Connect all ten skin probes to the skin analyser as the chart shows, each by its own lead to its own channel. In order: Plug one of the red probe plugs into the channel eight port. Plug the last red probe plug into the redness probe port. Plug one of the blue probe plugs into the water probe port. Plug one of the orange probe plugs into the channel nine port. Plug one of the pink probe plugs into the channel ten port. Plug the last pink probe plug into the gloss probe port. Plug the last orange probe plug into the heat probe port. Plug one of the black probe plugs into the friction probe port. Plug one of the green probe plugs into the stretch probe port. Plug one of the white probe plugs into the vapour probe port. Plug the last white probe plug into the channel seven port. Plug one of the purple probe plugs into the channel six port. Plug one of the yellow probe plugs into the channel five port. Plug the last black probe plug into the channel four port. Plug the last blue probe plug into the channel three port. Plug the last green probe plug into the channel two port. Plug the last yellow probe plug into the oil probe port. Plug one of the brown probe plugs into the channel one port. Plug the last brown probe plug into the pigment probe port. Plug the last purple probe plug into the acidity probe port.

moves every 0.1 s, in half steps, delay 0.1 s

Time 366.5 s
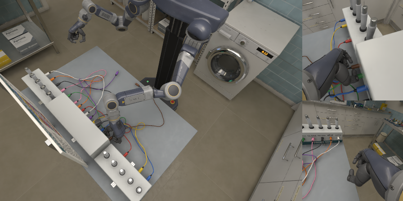C561 R404715467509591459402500479010t517529607i517565608m507544574r490541566l479539560e469721531 L472731317457589483425475561011t518472606i518435608m506457574r490459565l479461559e548685364

L531478552498526496500r500501501e556512483
L533486566496534496500e562516484
L533492573496536496500e558520491
L533496573496536497500e556522496
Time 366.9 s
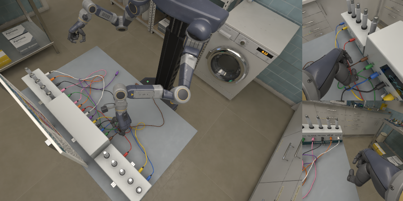C561 R404715467509591459402500479010t517529607i517565608m507544574r490541566l479539560e469722531 L477728329456589490438478575010t518471606i518435608m506457574r490460566l479461560e558688362

L531498570496534497500e553518498
L529500566496534497500e547514499
L529500566495534498500e547514501
L531500570495536498500e546512502
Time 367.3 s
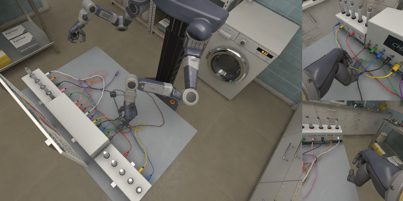C561 R404715466509591459402500479010t517529607i517565608m507544574r490541566l479539560e469722531 L484728344456590498459482590010t518471606i518435608m506457574r490460566l479461560e570692361

L530500568495534498500e544510502
L529500566496534500500e540506504
L530498568496534500500
L531498570495536498500
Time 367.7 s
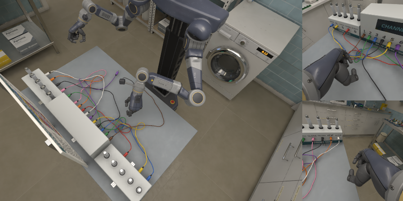C561 R404715466509591459402500479010t517529607i517565608m507544574r490541566l479539560e469722531 L490728359457590505484487598010t518471606i518435608m506457574r490460566l479461560e580694362

L530500572496536500500e538502505
L530500572496536500500e538498503
L530498568496534500500e536496504
L529498566496532502500e534496505
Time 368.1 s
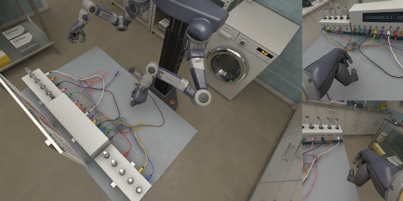C561 R404715466509591459402500479010t517529607i517565608m507544574r490541566l479539560e469722531 L496728375460591513511491599010t518471606i518435608m506457574r490460566l479461560e589695363

L528500569495534503500e534494505
L529500570495536503500e534492505
L532502571495536503500e534490505
L532504571495536503500e531488504
